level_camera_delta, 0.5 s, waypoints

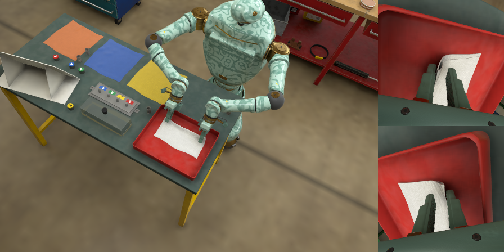R 12 1393 880, -25 85 -46, 41 52 75, 18. L 192 1395 763, -23 86 -46, -40 -51 -76, 18. Base. Camera 2271, 8 85 52, 100 -9 0

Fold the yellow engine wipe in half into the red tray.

R506485510500500500504 L505485510500500500507 B500500500
